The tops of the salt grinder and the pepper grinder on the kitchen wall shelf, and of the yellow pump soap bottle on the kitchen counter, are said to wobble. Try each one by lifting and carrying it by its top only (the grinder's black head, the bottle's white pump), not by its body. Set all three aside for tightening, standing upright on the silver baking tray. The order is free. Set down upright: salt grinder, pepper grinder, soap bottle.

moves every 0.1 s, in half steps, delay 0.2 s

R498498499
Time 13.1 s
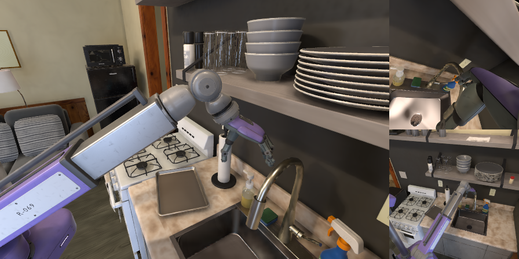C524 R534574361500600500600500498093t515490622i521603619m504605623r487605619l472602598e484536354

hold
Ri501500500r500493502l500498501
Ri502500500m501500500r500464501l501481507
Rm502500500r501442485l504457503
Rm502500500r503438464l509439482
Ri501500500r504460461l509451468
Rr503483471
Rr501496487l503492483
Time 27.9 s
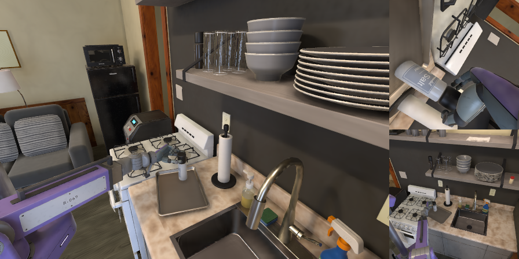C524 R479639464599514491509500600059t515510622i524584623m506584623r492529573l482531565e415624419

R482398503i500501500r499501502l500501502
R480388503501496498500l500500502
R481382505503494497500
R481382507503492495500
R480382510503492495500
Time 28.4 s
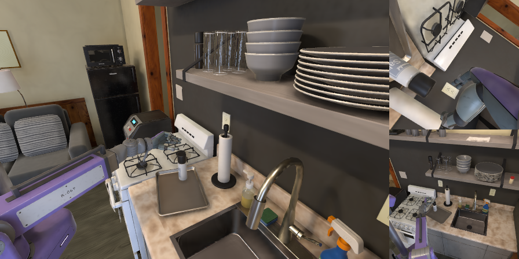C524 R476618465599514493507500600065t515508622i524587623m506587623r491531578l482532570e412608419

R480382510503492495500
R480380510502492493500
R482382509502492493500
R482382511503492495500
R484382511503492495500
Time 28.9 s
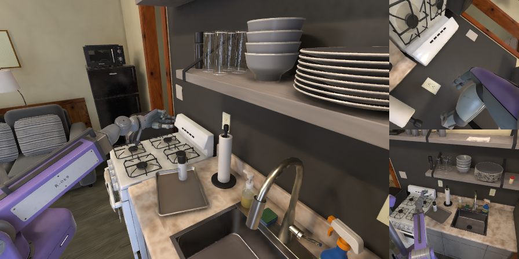C524 R471589468599511500500498600065t515507622i524588623m506587623r491531578l482532570e409586419

R485382512503492495500
R487382512503492495500
R491380513503490495500
R495380514503490495500
R502382516503490495500
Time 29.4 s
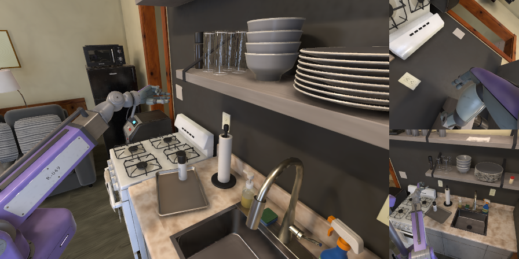C524 R467559472599507507493496600065t515507622i524588623m506587623r491531578l482532570e408563420

R509382516503492495500
R519384516503492495500
R525386516503492495500
R533386516503492495500
R540390516503492495500
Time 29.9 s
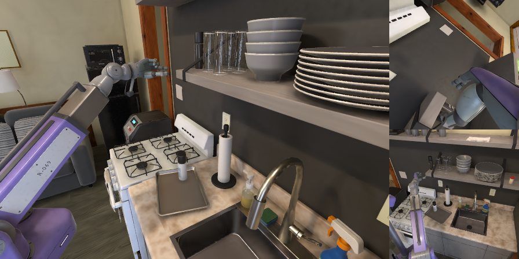C524 R468530477599504515485495599065t515507622i524588623m506587623r491531578l482532570e412539423

R550394517503492495500
R557402518503492497500
R563422518501494498500
R564448516501496498500
R555474512
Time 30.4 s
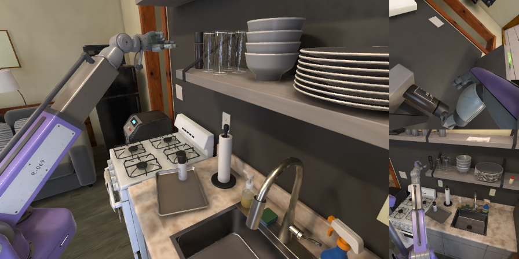C524 R479503482598501521479493597065t515507622i524588623m506587623r491531578l482532570e425516427

R539490506
R519498501
hold
hold
hold
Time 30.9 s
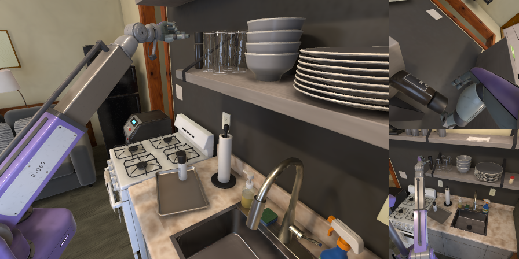C524 R490496486597500523477493597065t515507622i524588623m506587623r491531578l482532570e436510431

R513500501
R528500505
R544502509
R552502509
R550502509
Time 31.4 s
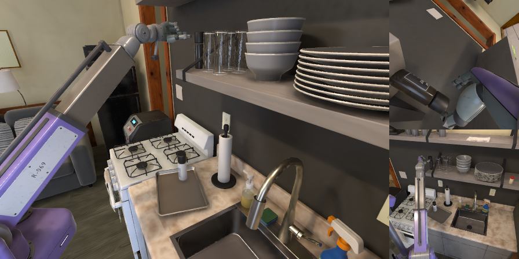C524 R493497486597500523477493597065t515507622i524588623m506587623r491531578l482532570e439510431

R541502507t500503500i500501500m500498500
R530500504t500506500i500498500m500495500
R523500502i500494500
R513500501i500497500m500495500
Ri500497500
